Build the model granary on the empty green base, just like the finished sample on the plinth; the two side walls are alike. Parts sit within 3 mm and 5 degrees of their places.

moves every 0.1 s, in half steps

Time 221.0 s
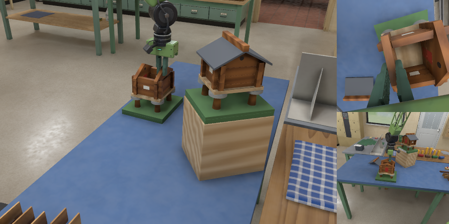C529 R497634549500600500409500542013e435474532

R500512500
hold
hold
R500502500500498500510
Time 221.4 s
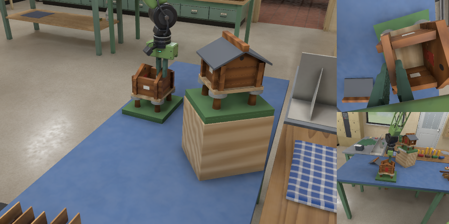C529 R497635549500600500409500542013e436475532

hold
hold
hold
R500496500
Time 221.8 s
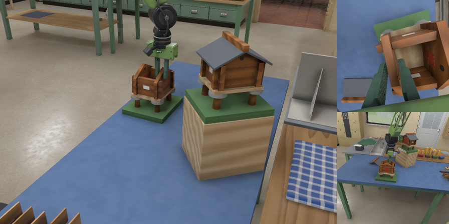C529 R497635549500600500409500541023e436475532

R500476500
R502452500
R512436499500496500500
R528440500500488500500
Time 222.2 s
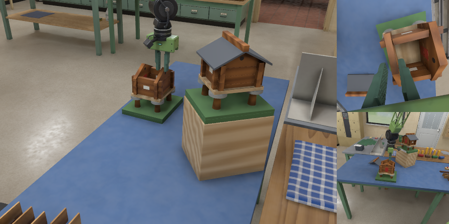C529 R498626549500600500408500540023e432470531

R556462498500474500500
R580488496500460502500
R602520495500450502500
R610538498500446500503
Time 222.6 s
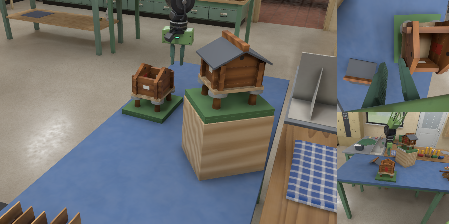C529 R514623549499600500401499514023e437476529

R613548506502444498500
R611552516502442498505
R608552529500442498500
R607552539500442498500
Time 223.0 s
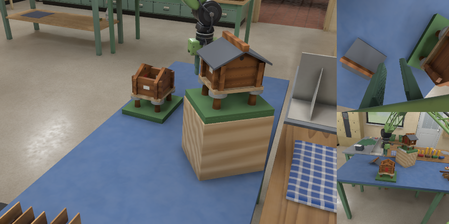C529 R538633552499600500404499471028e451497531

R602552549500444498500
R596552557500444498500
R589552562500446498500
R582554556502450498500
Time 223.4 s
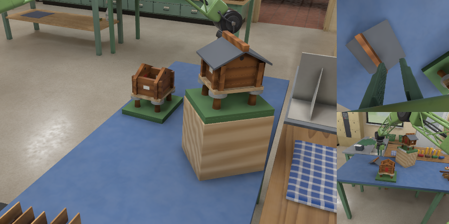C529 R558643564499600499425499434028e462524538

R561554542502464498500
R538550527500478498500
R519532517500490498500
hold
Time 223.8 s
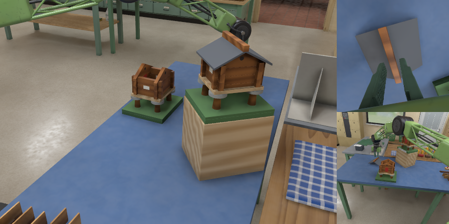C529 R568653571499600499439499421028e466544542

hold
hold
hold
R500502500
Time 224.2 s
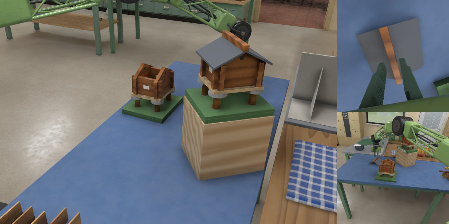C529 R568653571500600500439500421028e466544542

R500502500
hold
hold
hold
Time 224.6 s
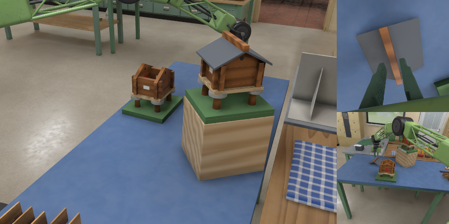C529 R568654571500600500438500421028e466544542

R500520500
R498538500500498500500
R500542500
R500530500
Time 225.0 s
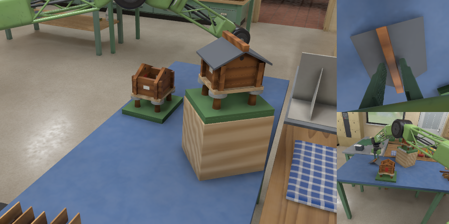C529 R568661571500600500439500421028e467548542

R500518500
R500512500
hold
hold
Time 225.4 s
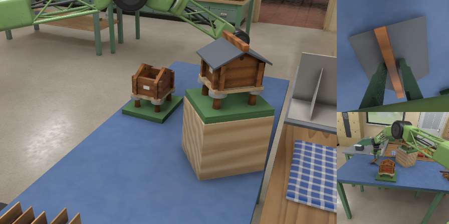C529 R568663571500600500439500421028e467550542

R500500500500500500472
hold
hold
hold
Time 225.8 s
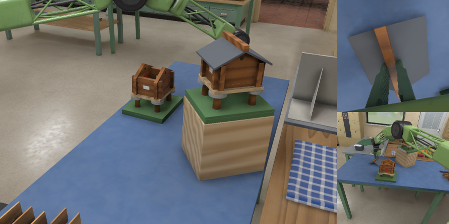C529 R568663571500600500439500421016e467550542

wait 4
R500498500
hold
hold
hold
R500474500
R498446496
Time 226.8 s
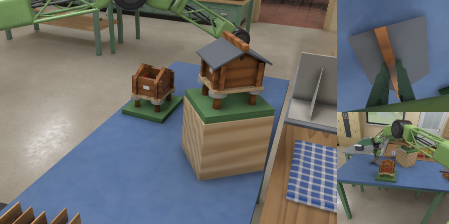C529 R568659571500600500439500421016e467549542

R487418489
R474406478500498500500
R459406463500496500500
R446416452500496502500
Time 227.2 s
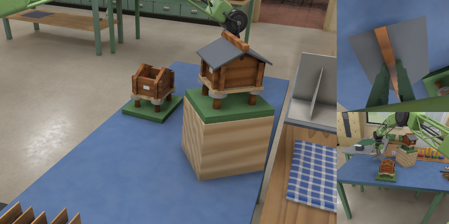C529 R561640565501600500441500419016e463527539

R436434440500494502500
R429446435500492502500
R421454433500492500500
R418460440500494500500
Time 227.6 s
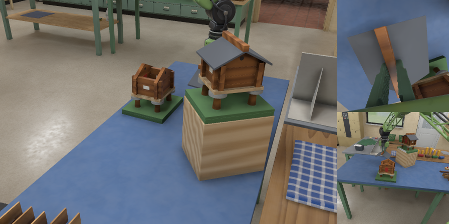C529 R545629551501600500445501416016e454502530

R410460450500494502500
R405458465498492502500
R401458483498492502500
R398456501500492502500
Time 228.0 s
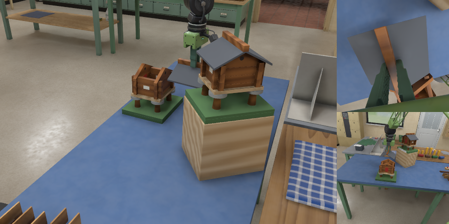C529 R525620544501600500450500414016e443482526

R399460519500492502500
R400462533500492502500
R403464543500492502500
R407468545500492502500
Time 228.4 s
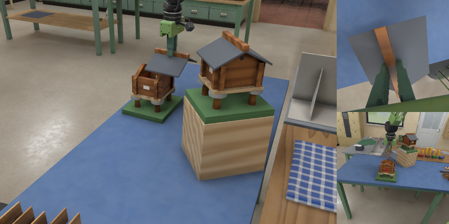C529 R503612551500600500455501411016e429466529

R413482544500494502500
R423500540500494500500
R448520528
R471532516500498502500
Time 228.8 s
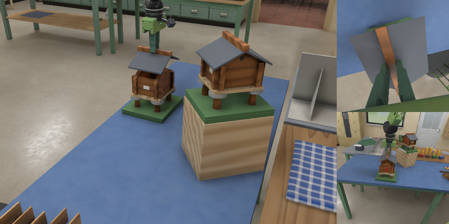C529 R489614558501600500458501409016e421459534

R490526505
hold
R500498500
hold
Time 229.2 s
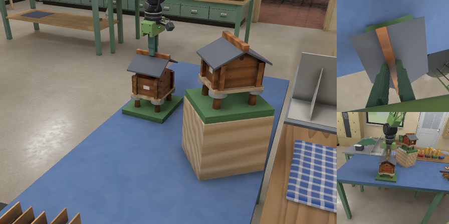C529 R488616558500600500458500409016e422460535

hold
hold
R500518500
R502538500
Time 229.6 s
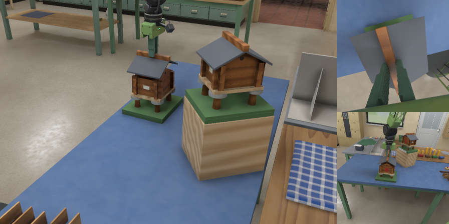C529 R488619558500600500458500409016e423461536

R502540500
R500528500
R498518500500500498500
R500510500
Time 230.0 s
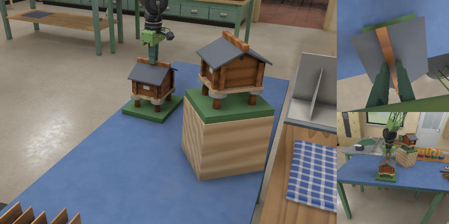C529 R488624558500600500458500409016e427466537

R500502500
hold
hold
hold
R500502500500500500510
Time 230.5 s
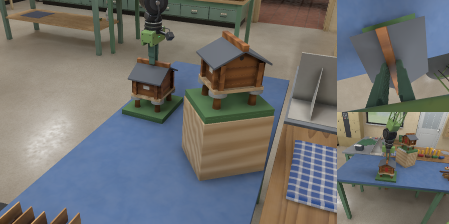C529 R488624558500600500458500409016e427466537

hold
hold
hold
R500490500
